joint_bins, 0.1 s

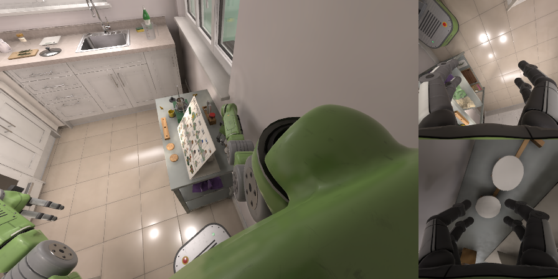R joints 36 23 25 36 148 102 13, 500 -499 42, 0 0 -100, -16 99 0, 59, tips 19 -37 146, 18 37 146, -18 38 146, -18 -37 146. L joints 20 15 57 42 117 151 -37, 558 374 258, 0 0 -100, 69 73 0, 107, tips 18 62 147, 18 -61 147, -18 -62 147, -18 62 146. Torso joints 774. Base. Camera 93 -46 851, 47 -36 -81, -61 -79 0

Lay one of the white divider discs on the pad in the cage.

127 132 122 125 131 122 131 120 128 128 128 128 128 128 128 128 128 128 128 128 128 128 128 128 128 128 128 218 128 128 128 128 128 128 128 128 128 128 128 128 128 128 128 128
